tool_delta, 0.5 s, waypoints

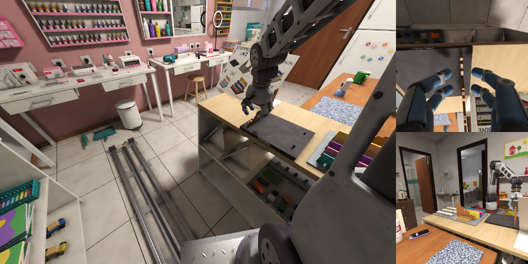R 251 318 494, 21 95 24, -64 -6 76, 36, tips 18 -26 146, 18 26 146, -18 25 147, -18 -25 146. Base. Camera 407, 0 66 75, 100 0 0

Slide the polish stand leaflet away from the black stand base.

R430493427491540551504t500499500i500502500m500503500r500497500 B500500500
